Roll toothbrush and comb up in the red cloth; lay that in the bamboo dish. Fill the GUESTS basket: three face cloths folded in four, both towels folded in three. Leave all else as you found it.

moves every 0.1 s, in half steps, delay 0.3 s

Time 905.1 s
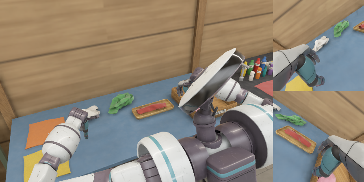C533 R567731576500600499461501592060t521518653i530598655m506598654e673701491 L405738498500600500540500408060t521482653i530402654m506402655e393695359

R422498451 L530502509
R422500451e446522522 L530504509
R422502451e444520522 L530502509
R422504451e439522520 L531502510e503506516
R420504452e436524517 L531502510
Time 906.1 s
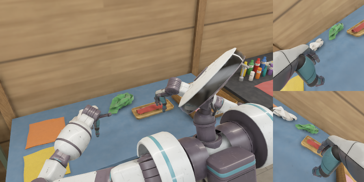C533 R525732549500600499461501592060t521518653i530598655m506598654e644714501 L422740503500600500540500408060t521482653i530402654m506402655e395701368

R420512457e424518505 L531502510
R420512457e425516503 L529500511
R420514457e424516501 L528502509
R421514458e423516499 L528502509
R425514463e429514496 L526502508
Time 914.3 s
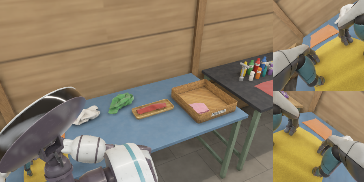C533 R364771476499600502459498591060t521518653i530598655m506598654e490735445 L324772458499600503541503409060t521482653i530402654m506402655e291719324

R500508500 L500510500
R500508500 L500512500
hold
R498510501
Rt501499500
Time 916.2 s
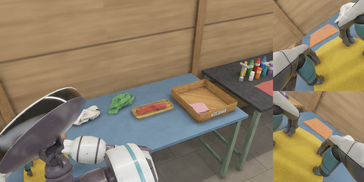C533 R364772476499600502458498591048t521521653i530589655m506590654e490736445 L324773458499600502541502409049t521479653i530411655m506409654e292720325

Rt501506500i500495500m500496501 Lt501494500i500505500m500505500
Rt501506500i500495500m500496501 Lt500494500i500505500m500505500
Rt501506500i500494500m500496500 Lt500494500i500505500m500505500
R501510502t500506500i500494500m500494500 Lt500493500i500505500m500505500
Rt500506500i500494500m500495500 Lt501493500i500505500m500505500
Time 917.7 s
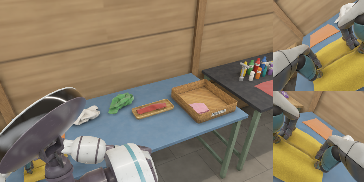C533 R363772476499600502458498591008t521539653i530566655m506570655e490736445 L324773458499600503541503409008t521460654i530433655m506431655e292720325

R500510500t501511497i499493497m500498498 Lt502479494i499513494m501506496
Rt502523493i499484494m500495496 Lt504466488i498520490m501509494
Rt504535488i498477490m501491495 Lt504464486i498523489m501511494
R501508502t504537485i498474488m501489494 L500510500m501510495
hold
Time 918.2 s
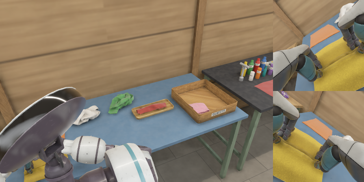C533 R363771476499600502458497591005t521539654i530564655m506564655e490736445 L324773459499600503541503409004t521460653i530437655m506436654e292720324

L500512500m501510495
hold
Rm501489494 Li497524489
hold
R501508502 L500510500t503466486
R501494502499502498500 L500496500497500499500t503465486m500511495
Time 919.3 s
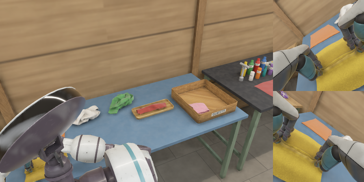C533 R364768476499600501459498591002t522542653i531563655m505564654e490736445 L324770458500600502541502409000t522458653i531437655m507438654e291719325

R513436501497502497500e495474519 L508434503496500500500t503463485
R517438504e499476518 L514438502495500498500
R524440505497502497500e505476517 L523440503
R533446505e512478517 L531446506496500500500
R543454509497500497500 L542454510495500498500
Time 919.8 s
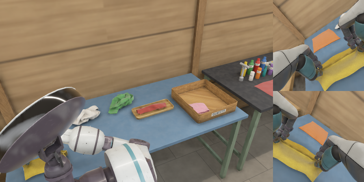C533 R366751476501600499461501592002t522542653i531564655m505564654e488730450 L326752459501600498540498408000t522458653i531438655m507438654e289714329

R556468513494500496500 L554468513495502498500
R562476516494500496500 L559478515495500498500e515504554
R565482518495500498500 L562484516495500498500
R565488518m502489495 L563486518
R565490518497500497500e560486502 L563488518496500500500
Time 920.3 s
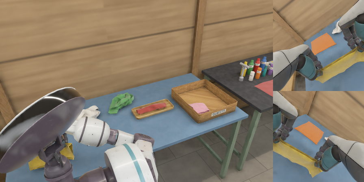C533 R378738478503600495462505592002t522542654i531563655m505564654e493725454 L337740461502600495539494408000t523458654i531437655m507438654e290712339

R565490519495500498500 L563492518496500500500
R563492520m501489494 L563496518496500500500
R563498520497500497500 L563498518497500499500
R565498519497500497500 L563496520497500499500
R565500519495500498500 L563500518497500497500e534506553
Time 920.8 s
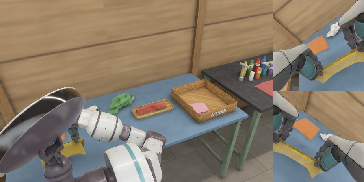C533 R395734483503600492462509592001t522542654i531563655m506564654e509722454 L355737466503600491539491408000t522458654i531438655m507438654e297715355

R566502521 L563502520497500497500e533504551
R564500522497500499500 L563500520497502499500
R565502519497500497500e562480488 L563502520496502500500
R565502519497500497500 L563504520
R564502522 L563504520497500499500
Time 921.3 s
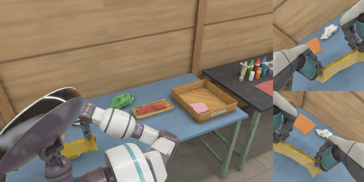C533 R413734488505599489462512592001t522542654i531563655m507564654e525719452 L372736471505599489539488409000t522458654i531438655m507438654e306718369

R564506522497500499500 L562504521
R564506522496500500500 L562504521497500499500
R564508522 L562508521e543502542
R564508522497500499500 L562510521497500499500e542500541
R560510522 L557510521
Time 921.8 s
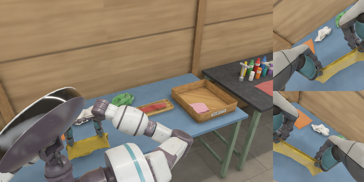C533 R430735494506599487462515591001t522542654i531563655m507563654e541714447 L390737477506599486539485409000t522458654i531438655m507438654e318720383

R550508519497500499500 L549508518499500498500
R539508514 L537508514
R526506510 L526506508
R514504507 L512504503500500500500
R505502502
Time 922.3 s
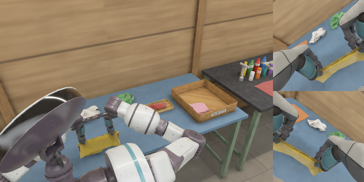C533 R446737499507598484462517591001t522542654i531563655m507563654e554710441 L406739482507598484539482409000t522459654i531438655m507438654e330721393

hold
hold
hold
hold
hold
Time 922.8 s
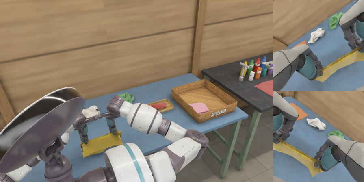C533 R448738500507598484462517591001t522542654i531563655m507563654e557709440 L408740483507598484539482410000t522459654i531438655m507438654e333722395

hold
hold
hold
hold
hold
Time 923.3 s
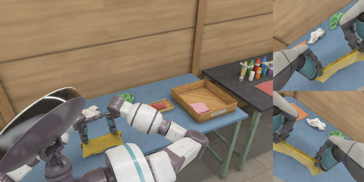C533 R448738500507598484462517591001t522542654i531563655m507563654e557709440 L408740483507598484539482409000t522459654i531438655m507438654e333722395

hold
R501508502497498497500 L499506503497500499500
R500518504492498497500 L497514503493502499500
R498526510489500496500 L494522507489502496500
R498528514487500495500 L492526512486500493500
R493530518484500494500 L490528517484500494500
R491528524483500492500e464502522 L490528522483500492500
R492528526483500492500 L487528525483500492500e510490513
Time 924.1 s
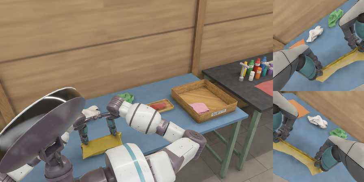C533 R448742501510597478462524589001t522542654i531563655m507563654e555710441 L408743484509597478538476410000t522459654i531438655m507439654e334722395

R491524528483500492500 L486528528483500492500e502476519
R489524529484498494500 L487526530484500494500e493466523
R488520532489498494500 L487520530487500495500e491458524
R489520529489500494500 L487520530489500494500e493458523
R488518532489500494500 L487520530489500494500e494458522
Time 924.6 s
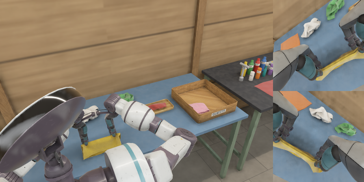C533 R446749507516591463464540584001t522541654i531563655m507563654e545712447 L405750489515592463536460416000t522459654i531438655m507439654e337720398

R489522529489500494500 L486522528489500494500e498464521
R489520529491500495500 L485522531491500495500e506476519
R489522529492500497500 L485522531492500497500
R489522529494500496500 L488524527492500497500
R491522528494500496500 L488522527494500496500
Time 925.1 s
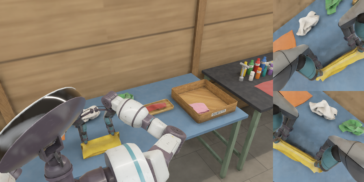C533 R443754514520586452467552579001t522541654i531563655m507563654e533712452 L402756497519586452533449421000t522459654i531438655m507439653e336709405

R490522526494498496500 L485524526494500496500
R488522527494498496500 L486524528494500496500
R490522526495500498500 L488524527495500498500
R491522524497500497500 L489522525496500500500
R494520522 L490520522497500499500
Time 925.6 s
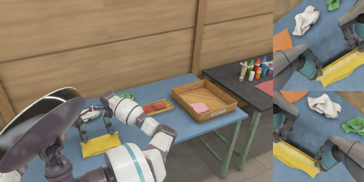C533 R439760522523581446468558575001t522541654i531563655m507562653e522713456 L399762504522581446531442425000t522459654i531439655m507439653e342707410

R494514516499500498500 L492516517
R496510511 L493512510500500500500
R499504507 L495506504500500500500
R501502502
hold
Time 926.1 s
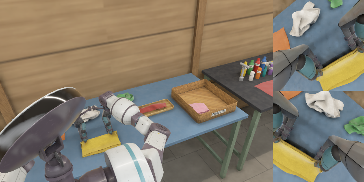C533 R437765527524579443470562573001t522541654i531562655m507562653e514712459 L397767510524579443530439427000t522459654i531439655m507440653e348706414

hold
hold
hold
hold
hold
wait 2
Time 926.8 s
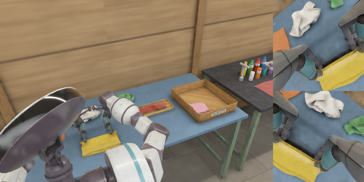C533 R437766528524579444470561573001t522541654i531562655m507562653e513712459 L397767510524579443531439427000t522459654i531439655m507440653e349706414

hold
R499500503t503535486i497479490m500492496 L496500502t503465486i498520490m499508496
R500498504501498502500t501519493i498497498m499504499 L495500504503500501500t501481493i499505497m499496499
R498496505503498503500t500498498i499514500m499518501 L496500506t499502498i499485501m499486500
R499496507506500504500t499489500i499521501m500516500 L495500504505500502500t499511500i500483500m500480502
R497496508506500504500t500485500i499521500m500519501 L494498507506500504500t499515500i500478499m500482501
R496498506506500504500i500514499m500511501 L496498506505500502500t500512501m500485501
R496498506t500496500i500505499m500506501 L498498505504500500500t500504500i500493500m500493500
Ri500500499
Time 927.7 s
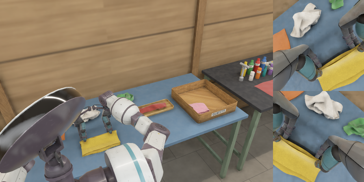C533 R437766529523581446468559574014t522540652i530574655m506576654e513712459 L396767512523581445531441426012t522460652i530427655m506427653e348705414

R498498501501500502500t500501500 Lt500499500
R500500500t500501500i500499500
hold
hold
R497494503507500501500 L498492505506500504500
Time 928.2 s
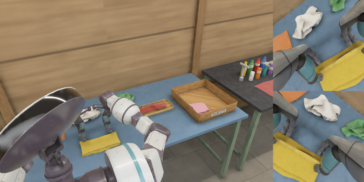C533 R436765530522583448467556576037t521529653i530586654m506586655e514712459 L395766513522583448532444424036t521470653i530414655m506414654e347705413

R495484509512500503500 L496484511514498507500
R494474511518500505500 L494474511519498509500
R494470511521500508500 L496470511521500508500e469490490
R495468509525500511500 L496464511524500509500
R497464508525500511500 L496462511525500511500
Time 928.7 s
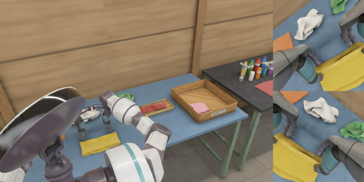C533 R435764532521585452466552578036t521530653i530586655m506586655e516712458 L394765514520586452534448421036t521470653i530414655m506414654e346705413

R499466507522500510500 L496466506522500510500
R498470505519500509500 L500468504521500508500
R497476503517500508500e529496492 L499474503516500506500
R498482501511500506500 L499482503511500504500
R501490502505500502500 L498490501505500502500
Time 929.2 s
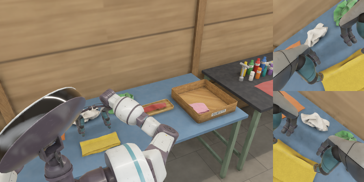C533 R434755535513595472463531588036t521530653i530586655m506586655e525713455 L393756518511595472538470412036t521470653i530414655m506414654e338703409

hold
L500502500500500500500
hold
R497500499501500502500t500498500i500502500m500502500 L498498501t500502500i500498500m500498500
R483492496503500503500t500494500i500506500m500505500 L482490499503500501500t500506500i500494500m500494500
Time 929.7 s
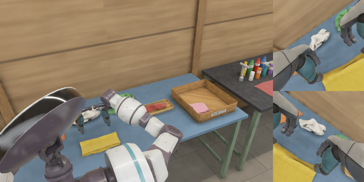C533 R433751536509598481462521590036t521530653i530586655m506586655e529712454 L393752518508598481538479410036t521470653i530414655m506414654e334703407

R465484496505502502500t500491500i500509500m500509500 L462482497506500504500t500509500i500491500m500491500
R445474494508502503500t500490500i500510500m500510500 L443476494508502503500t500510500i500490500m500490500
R431470493511500504500 L430472494510502502500e448484471
R423470494511500504500 L421470495510500502500
R419472494511502504500t500498500 L418470497511502504500
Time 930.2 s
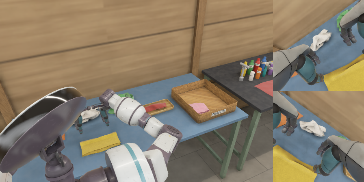C533 R430749536507598483462519591046t521525653i530591655m506591655e527712455 L389750518506598483539482410046t521475653i530409655m506409654e332703406

R417480495508502503500 L416480498508502503500
R416486498508502503500e438500514 L414488498505502502500
R415492500508502503500e436498513 L413494501505502502500
R414500498505502502500e432500510 L411498502505502502500
R414500498505502502500 L410500500505502502500
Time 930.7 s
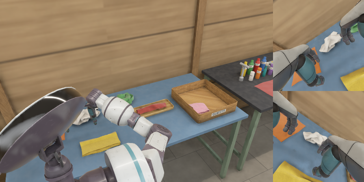C533 R409742534503600491463509592059t521518653i530598655m506598655e513714458 L367743518503600492538491408059t521482653i530402655m506402654e318699397

R414500498505502502500 L410500500505502502500e466490467
R414500498505502502500 L411502502505502502500e469488470
R415500500505502502500 L413502506505502502500e473490475
R414504503505502502500 L414504507
R413504506505504502500 L412502508503502501500
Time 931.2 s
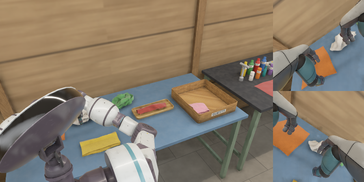C533 R385741534501600496464504593060t521518653i530598655m506598655e494713461 L343742518501600496536496407059t521482653i530402655m506402654e308697388

R414500509 L412500513503504501500
R415506511503502501500 L413504516503502501500
R418510518503502501500 L416510524503502501500
R424518525503502501500e417470491 L423518529
R434528529503502501500e425472489 L435528531503502501500
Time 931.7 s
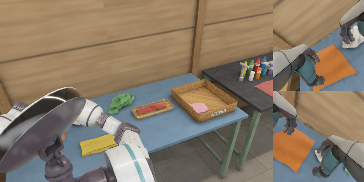C533 R361741536500600499467501594060t521518653i530598655m506598655e472711461 L319743521500600499533499406059t521482653i530402655m506402654e303695383

R449536527503502501500 L448536531503502501500
R464536522503502501500 L463536525
R475522518503502501500 L476522519
R489510509 L489510509501500502500
hold
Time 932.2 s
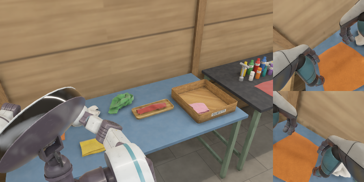C533 R342747542500600499469501595060t521518653i530598655m506598655e449703458 L299749528500600500531499405059t521482653i530402655m506402654e306694388

hold
hold
R502512504 L502512504
R501524508503500501500 L501524508503500501500
R502536510 L503536512e510508509
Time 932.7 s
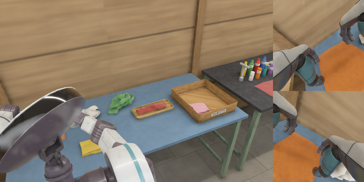C533 R338750544500600500469500595060t521518653i530598655m506598655e444702456 L296752531500600500531500405059t521482653i530402655m506402654e309694391

R505542511503500501500 L504540514503500501500
R504546509 L503544512
R504548505503500501500 L503550507503500501500
R501546502 L502546504
R501540502 L501540502
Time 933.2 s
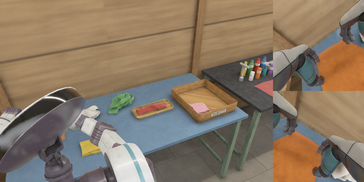C533 R339757546499600502469498595060t521518653i530598655m506598655e443704455 L296759533499600501531502405059t521482653i530402655m506402654e312696392

R500530500 L501530502
R502524499 L501522502
R502512499 L500512500
hold
R500500500
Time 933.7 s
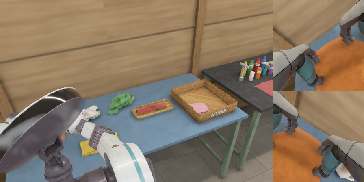C533 R339769547499600503469497595060t521518653i530598655m506598655e442707452 L297770534499600502531503405059t521482653i530402655m506402654e316701394

hold
hold
hold
R500502500 L500502500
R500504500 L500506500
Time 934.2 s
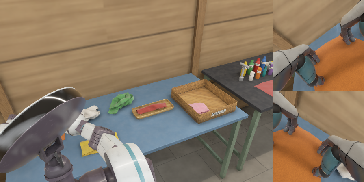C533 R339770547499600503469497595060t521518653i530598655m506598655e442708452 L297772534499600503531503405059t521482653i530402655m506402654e317702395

R500506500 L500510500
R500506500 L500510500
R500508500 L500512500
R500510500 Lt501501500
hold
L498512501
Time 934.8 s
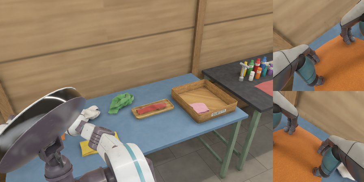C533 R339771547499600503469497595060t521518653i530598655m506598655e441708452 L297772534499600503531503405060t521482653i530402655m506402654e317702395

R499510503
Rt501499501 Lt501501501
hold
hold
Rt500503500i500497500m500496500 Lt500497500i500503500m500503500
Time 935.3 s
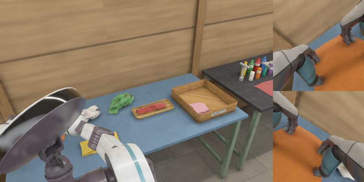C533 R339772547499600503469497595059t521518653i530598655m506598655e441708452 L297773534499600502531502405060t521482653i530402655m506402654e318702395

Rt500505500i500495500m500495500 Lt500495500i500505500m500505500
Rm500495500 Li500505500
Ri500495500m500495500 L498514501i500505500m500505500
Rt501505500i500495500m500495500 Lt500495500i500505500m500505500
Ri500495500m500495500 Li500505500m500505500
Rt501505500i500495500m500495500 L499512503i500505500m500505500
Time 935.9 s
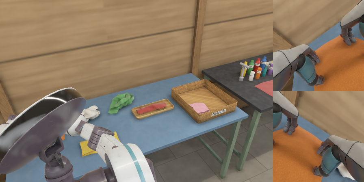C533 R339772547499600502469497595053t521520654i530594655m506593655e440708452 L297772534499600502531502405053t521480653i530406655m506406654e318702395

Rt501506500i500495500m500495500 Lt501495500i500505500m500505500
Ri500495500m500495500 L499514503t501494500i500505500m500505500
Rt501506500i500495500m500494500 Lt501494500i500505500m500505500
Rt500506500i500495500m500495500 L498514501t501494500i500505500m500505500
Rt500506500i500495500m500494500 Lt501494500i500505500m500505500
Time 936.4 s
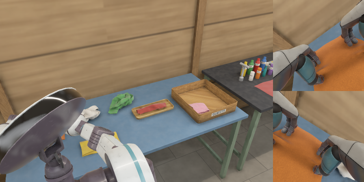C533 R339772547499600502469497595042t521524654i530586655m506586655e440708452 L297772534499600502531502405043t521478654i530414655m506414654e318702395

R499512503t500507500i500495500m500494500 Lt500493500i500506500m500505500
Rt501507500i500495500m500494500 Lt500493500i500506500m500505500
Rt501508500i500495500m500494500 Lt500493500i500506500m500505500
Rt501508500i500495500m500494500 Lt500492500i500506500m500505500
Rt500508500i500494500m500494500 Lt501492500i500506500m500505500
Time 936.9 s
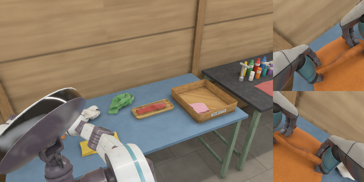C533 R339771547499600503469497595027t521530654i530579655m506577655e440708452 L297772534499600502531502405030t521472654i530422655m506421654e318702395

Rt500508499i500494500m500494500 Lt501492499i500506500m500505500
Rt500508499i500494500m500494500 Lt501492499i500507499m500505500
Rt501508499i500494499m500494499 Lt500492499i500507499m500505500
Ri500494499m500493499 Lt500498500i500507500m500505500
Rt500501500i500494500m500493499 Li500506500m500505500
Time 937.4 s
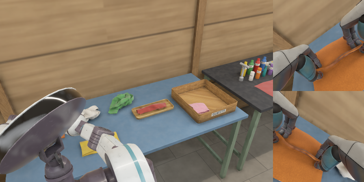C533 R339771547499600503469497595010t521540654i530571655m506569655e440708452 L297772534499600503531503405015t521464654i530429655m506429655e318702395

R501512502t500501499i500494500m500498499 L498516501i500507499m500506500
Ri500493499 Lm500507499
Rt501517496i500491496m501493497 Lt500490498i500508497m500503498
Rt503530490i499483492m501489495 Lt502477493i499515494m501506496
Rt504539485i498478489m501485493 Lt503465487i498522490m501509494
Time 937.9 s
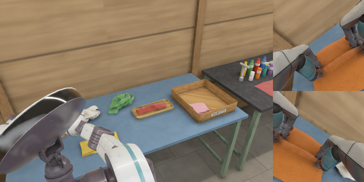C533 R339771547499600503469497595005t521540654i530565656m505565656e441708452 L297772534499600503531503405007t521463654i530436655m506435656e318702395

Ri498477489 Lt504463485i498523489m501510494
L498514501
hold
Lt504464486
Lm500509496
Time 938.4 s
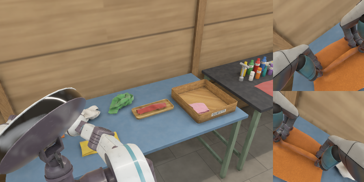C533 R339771547499600503469497595000t522544654i531564655m504563655e441708452 L297772534499600503531503405000t522460653i530441654m506438653e318702395

Rt504537484 Lt504463486
Lm501510495
Lt504463485m501510495
R501504502 L497506499
R503490503497500499500 L497492499497500499500
R503470501497500497500i497476489 L498472496496500500500
R504448498497498497500 L499450494t504463485m502510495
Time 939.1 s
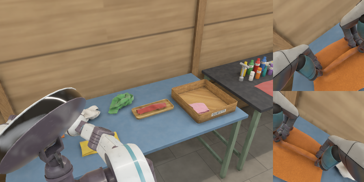C533 R339772547499600503469497595000t522544654i531565655m503563655e441708452 L297772534499600503531503405000t522459654i529440654m506438654e317702395

R506438493 L501438488497498499500
R507436490497498499500 L504436485495498498500
R506438489495498498500 L508438483
R507440486495498498500 L507440482497498499500e470474482
R509442481495498498500 L509442476497498497500
